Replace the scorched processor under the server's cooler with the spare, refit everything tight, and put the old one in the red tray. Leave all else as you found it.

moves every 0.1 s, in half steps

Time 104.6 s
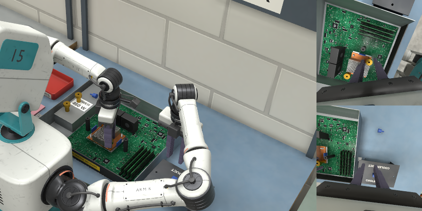C542 R532797518500600500583501445034e538744444 L478809543500600500475500403035e409732573

L500500500500606502500e504520509
L500500500500604500500
L500500500500604500500
L500500500500604500500
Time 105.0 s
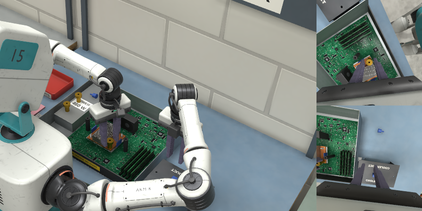C542 R532797518500600500583501445034e538744444 L478809543500600500413500451035e410737576

L500500500500604500500
L500500500500604500500
L500500500500604500500
L500502500500604500500e503514503
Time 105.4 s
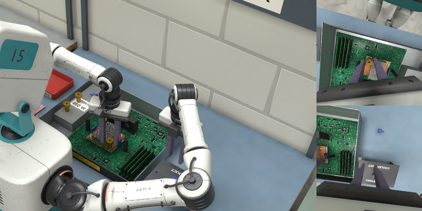C542 R532797518500600500583501445034e538744444 L478809543500600500404500529035e411742578

L500500500500604500500
L500500500502604500500
L500500500502604500500
L500500498500606502500
